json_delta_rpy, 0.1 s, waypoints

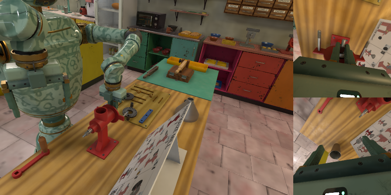R 410 -287 340, 0 0 -100, 50 87 0, 110. L 428 7 155, 0 0 -100, 100 0 0, 14. Base. Camera 799 -522 622, -32 80 -51, 90 43 10

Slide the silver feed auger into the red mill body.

{"right": {"position": {"x": 0.0, "y": 0.4, "z": 0.2}}, "left": {"position": {"x": -1.6, "y": -0.8, "z": -0.5}, "rotation": {"roll": -0.3, "pitch": 0.3, "yaw": -0.5}, "grip": 0.29}, "base": {"forward": 0.5, "left": -0.2, "turn_left": 0.0}}
